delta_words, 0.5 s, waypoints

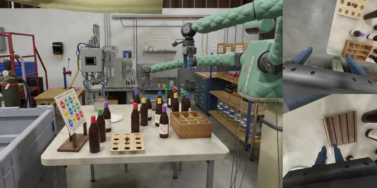R 61 454 2449, 1 100 -1, 100 -1 -3, 24. L 267 121 1350, 0 100 0, -4 0 100, 110. Base. Camera 667, 0 20 98, 100 1 0

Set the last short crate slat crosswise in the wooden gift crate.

R left 3 down 2 away 5 cw 1 tipleft 1 L right 1 near 1 B500500500
